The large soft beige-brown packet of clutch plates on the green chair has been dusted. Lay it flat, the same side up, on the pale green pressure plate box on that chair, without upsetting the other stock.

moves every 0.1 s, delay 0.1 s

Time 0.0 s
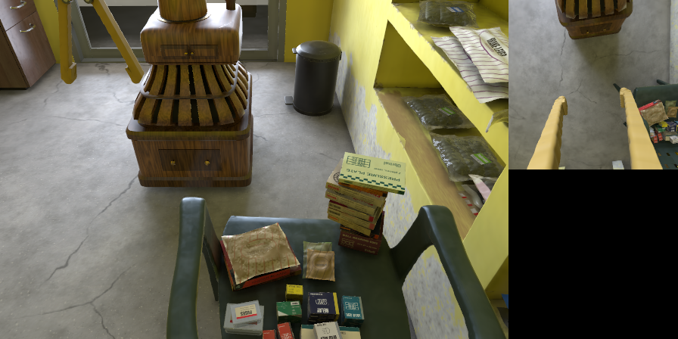C540 R409603453500600500600500499140

hold
R505501496
R513502490500499500500
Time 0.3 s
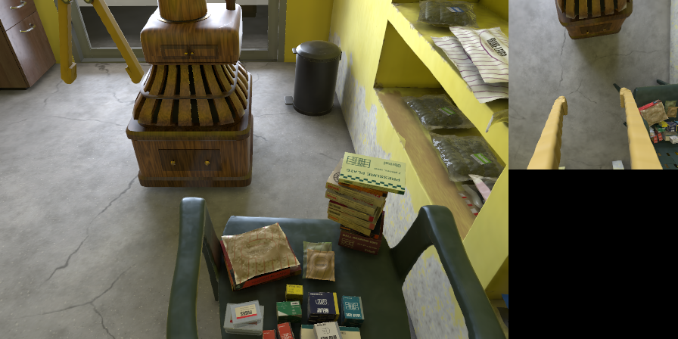C540 R409603453500600500600500499140

R521503484500498500500
R527504478500497500500
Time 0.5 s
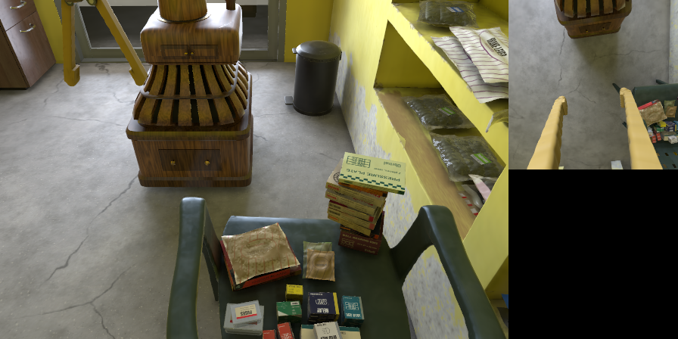C540 R412604451500600500600500500140

R533505473500496500500
R538507470500496499500
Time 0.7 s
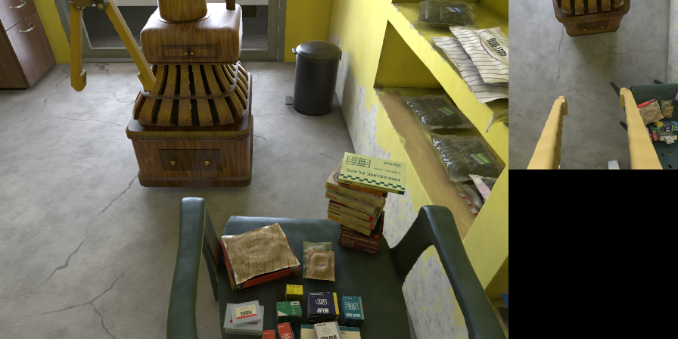C540 R419604445499600500600501503140

R541507468499496499500
R542507467499496499460
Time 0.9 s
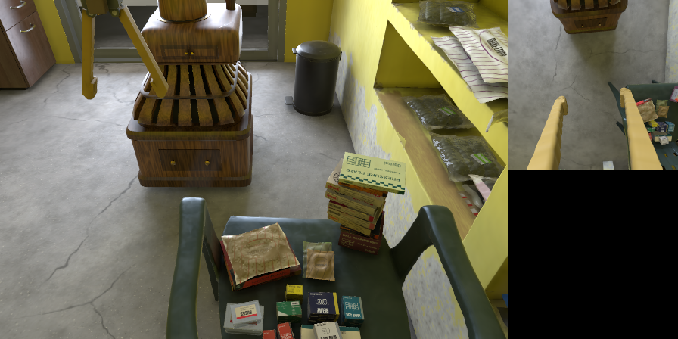C540 R427606439499600501600501506140

R542507467499496499460
R541507467499496499460
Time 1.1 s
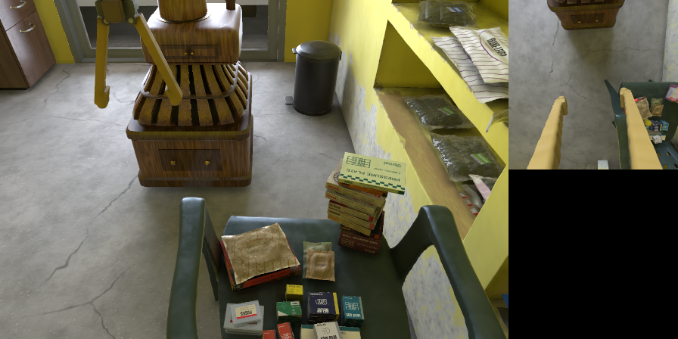C540 R437608432499600501600501509140

R541507467499495499500
R541507467499495499500
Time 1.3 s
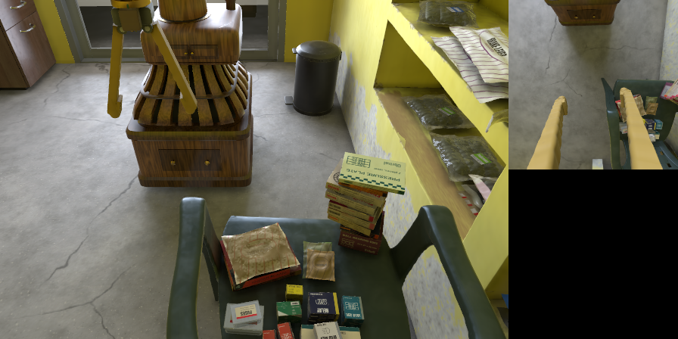C540 R445609425499600501599501512140

R542507467499496499460
R542507467499496499460
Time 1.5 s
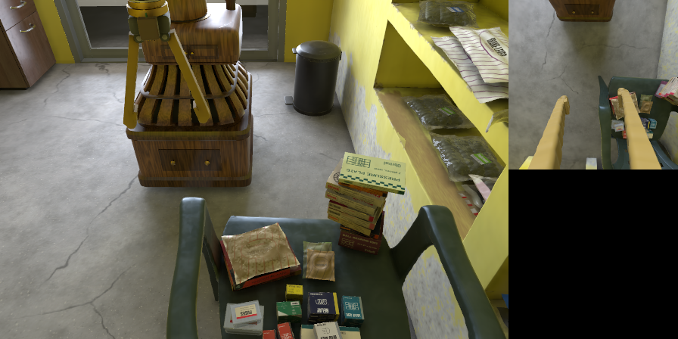C540 R454611418499600501599501515126

R541507467499496499460
R541508467499496498460
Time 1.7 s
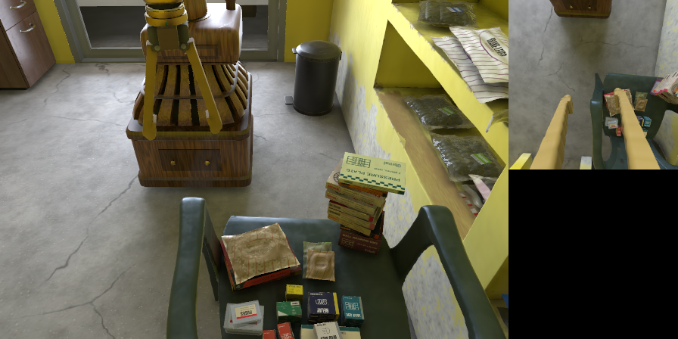C540 R464612411499600501598501518108

R541510467499496498460
R540512467499496499466
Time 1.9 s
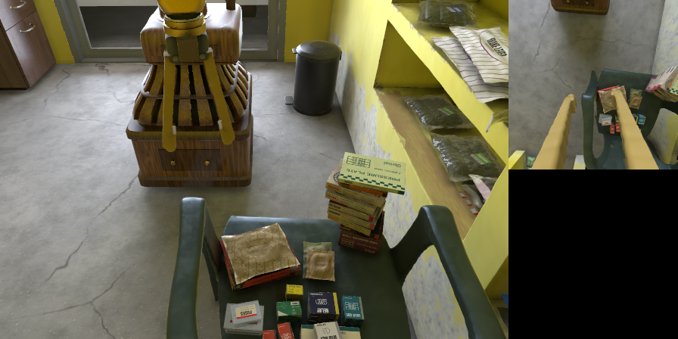C540 R473614403499600501598501521090

R539517469499496499500
R538522470499495499500
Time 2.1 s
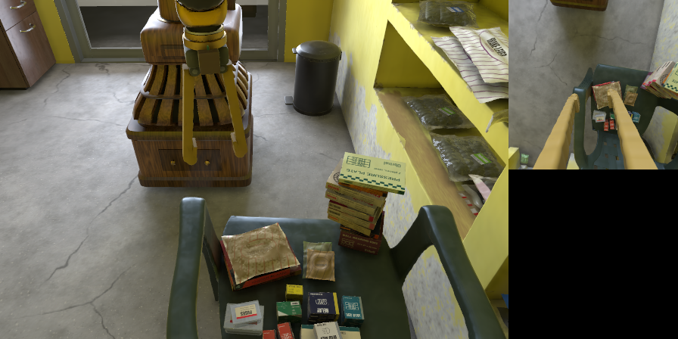C540 R481617397499600501597501524072

R535528472499495499500
R531534475499496499500
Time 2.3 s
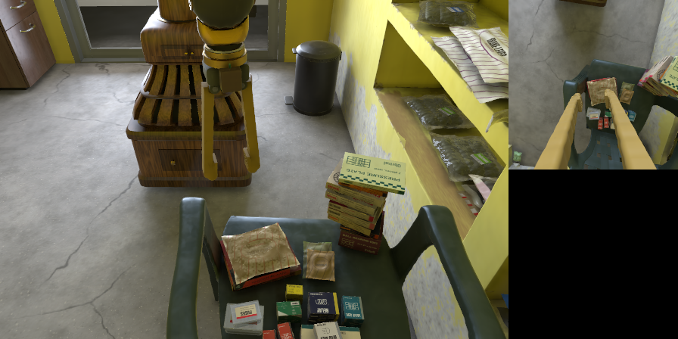C540 R489622390499600501596501528061

R526538479498497499500
R522540483498497499500
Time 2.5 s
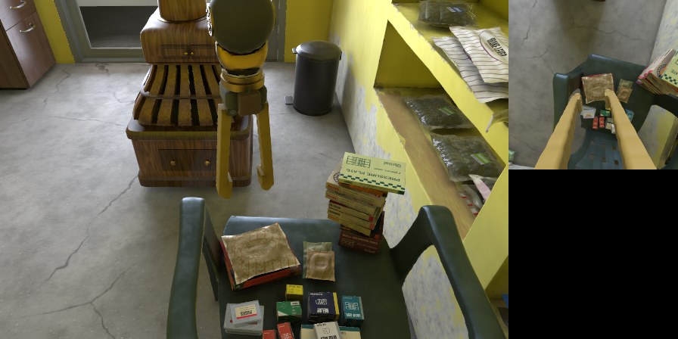C540 R496630385499600501595500530061

R516538487
R510534491499499499500
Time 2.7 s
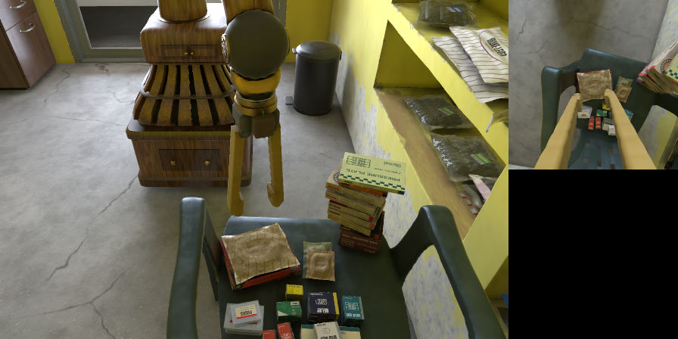C540 R500639382499600501595501532061

R507526494
R504519497
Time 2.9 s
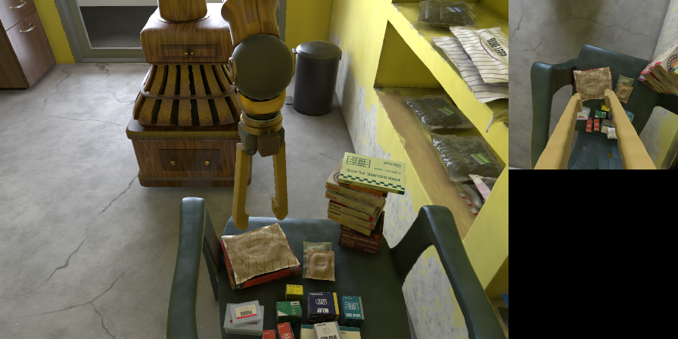C540 R502645380499600501594500533061

R502511498
R501504499
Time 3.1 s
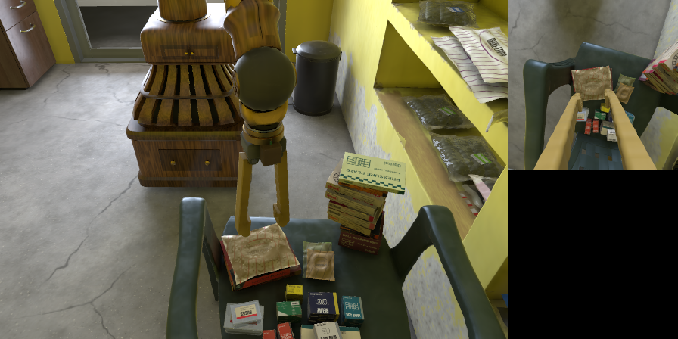C540 R503649380500600501594500533061

hold
hold
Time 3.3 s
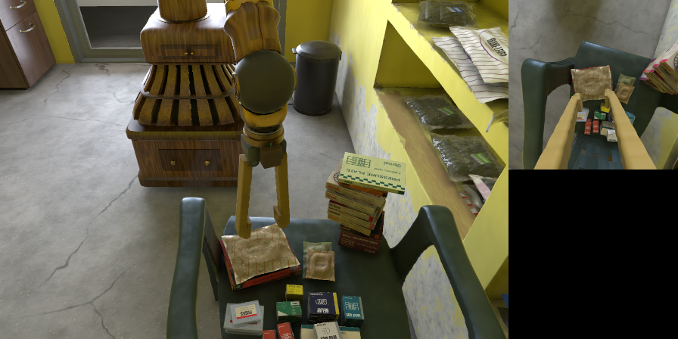C540 R503650380500600500594500533061

hold
hold
R500508500
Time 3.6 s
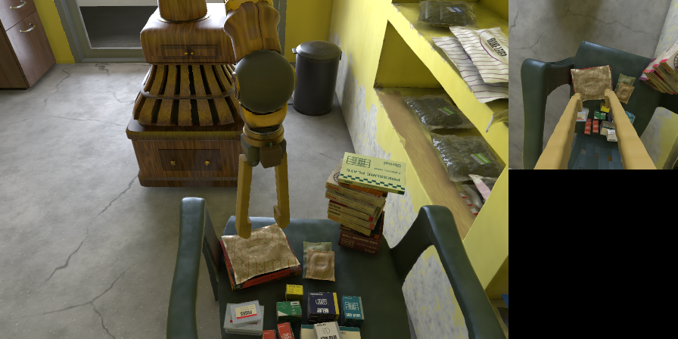C540 R503650380500600500594500533061

R500517500
R500527500
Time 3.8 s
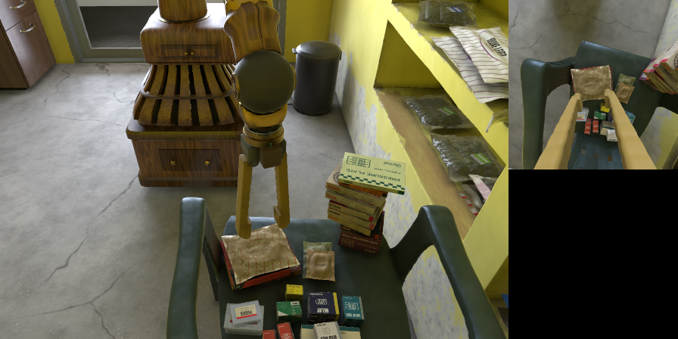C540 R503651379500600500594500533061

R500531500
R500534501
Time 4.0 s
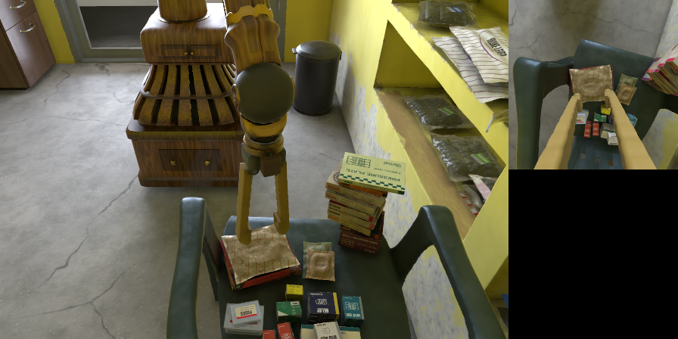C540 R503656379500600500594500533061

R500533500
R500529500500501500500
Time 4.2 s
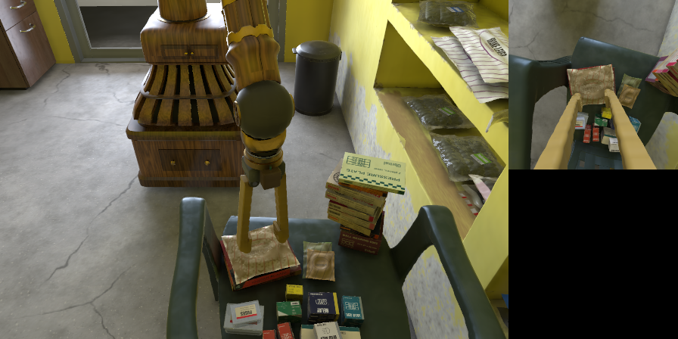C540 R503664379500600500594500533061

R500523500
R500516501
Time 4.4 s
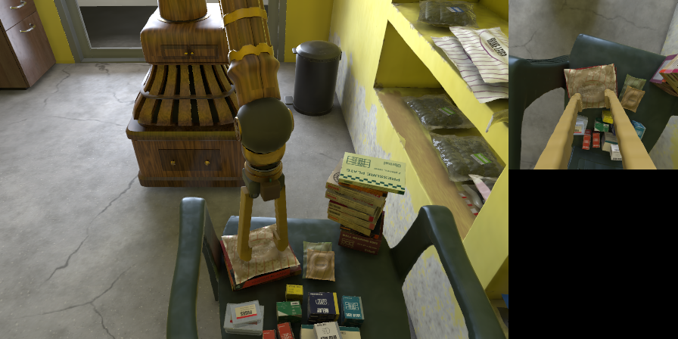C540 R503670379500600501595500532061

R500509500
R500504500
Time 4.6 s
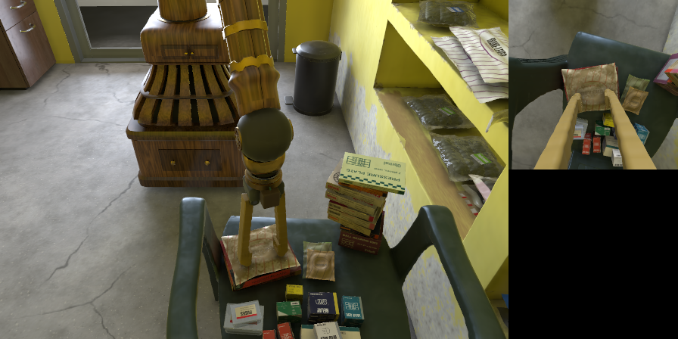C540 R503674380500600501595500532061

hold
hold
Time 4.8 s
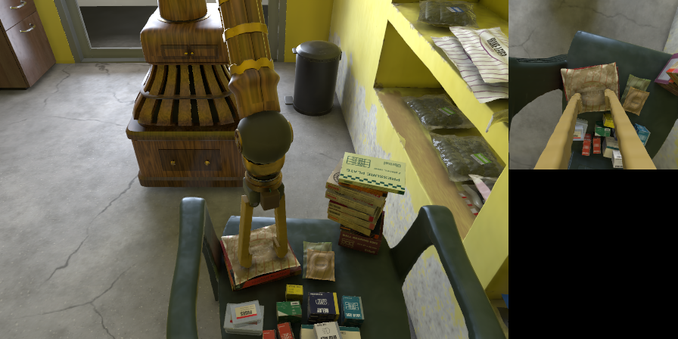C540 R503675379500600501595500532061

R500503501499501500490
R500504501500503500490
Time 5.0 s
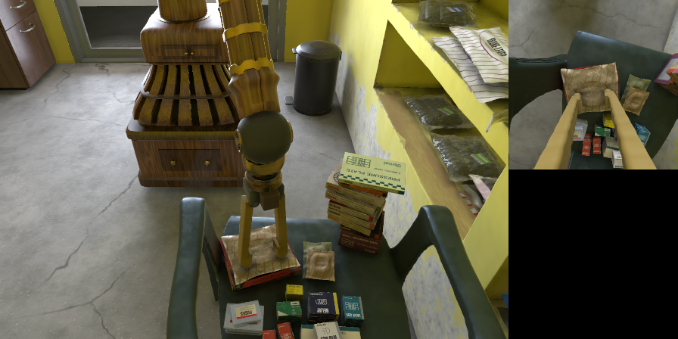C540 R503675379500600500595500532061

R500503501500502500490
hold
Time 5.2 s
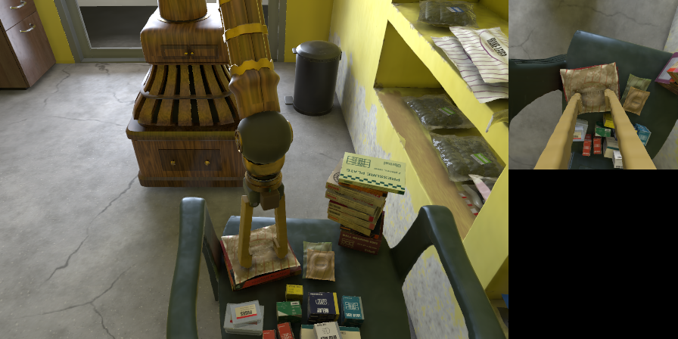C540 R503675379500600500595500530060

hold
R499501500500501500490
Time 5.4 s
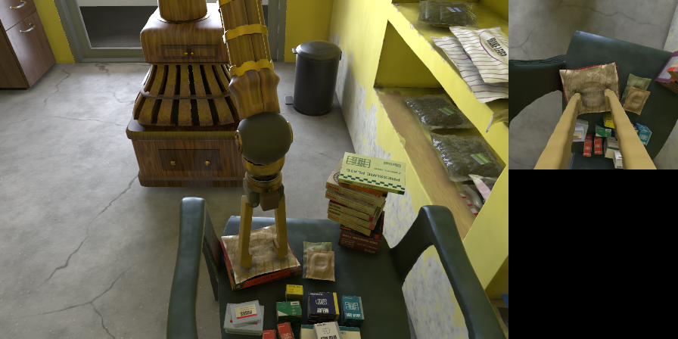C540 R503676379500600500595500530059

R499500500500500500490
R500500500500500500490
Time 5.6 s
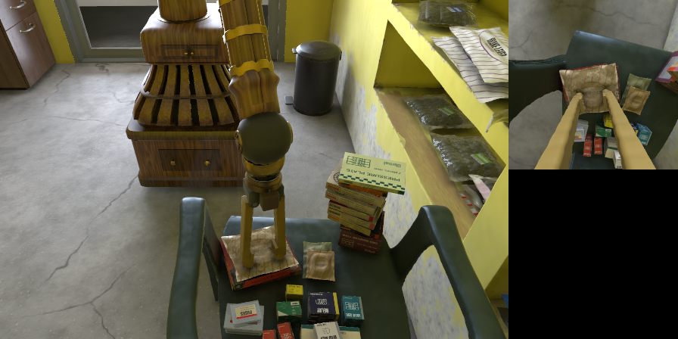C540 R503676379500600500596500529050

R500500501500500500490
R500500501500500500490
